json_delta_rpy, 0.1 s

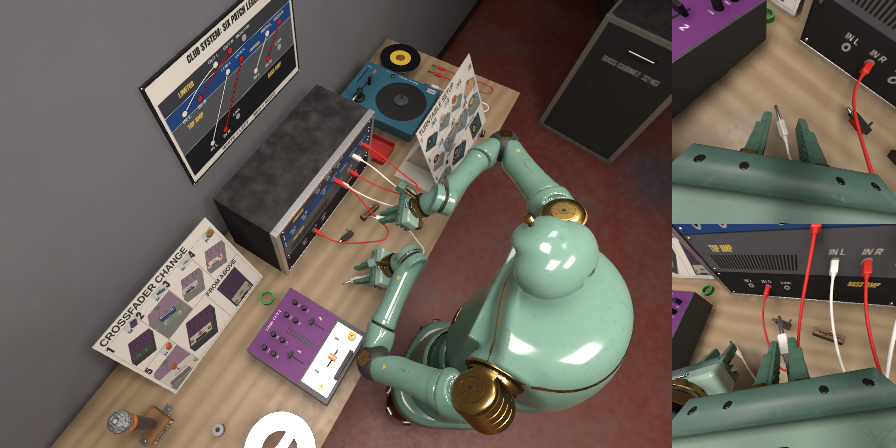R 476 -125 172, 63 25 -73, 37 -93 0, 13. L 461 40 67, 61 30 -74, 45 -89 1, 35. Base. Camera 270 463 1298, 25 -39 -89, -84 -54 0

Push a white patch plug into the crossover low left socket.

{"right": {"position": {"x": -0.2, "y": -1.2, "z": -0.3}, "rotation": {"roll": 0.0, "pitch": 0.0, "yaw": 0.8}, "grip": 0.00}, "left": {"position": {"x": -5.2, "y": -7.2, "z": 0.5}, "rotation": {"roll": -0.1, "pitch": -0.3, "yaw": 0.9}}}
